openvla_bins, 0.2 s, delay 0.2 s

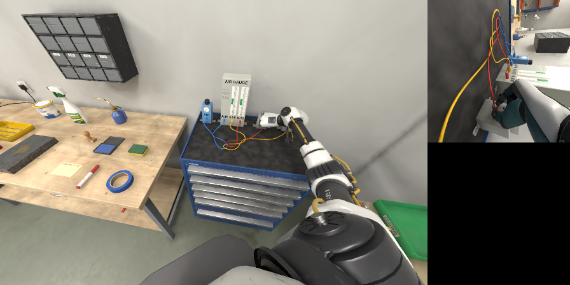R 300 -109 860, 11 -4 99, -99 -9 10, 2, tips 15 35 124, 16 58 126, 6 45 63, -10 43 56, -22 42 51. Base. Camera 574, 0 -72 -70

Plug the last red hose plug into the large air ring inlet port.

128 128 128 128 128 128 34 128 124 128 128 132 127 128 127 131 128 127 131 128 126 130 128 128 128
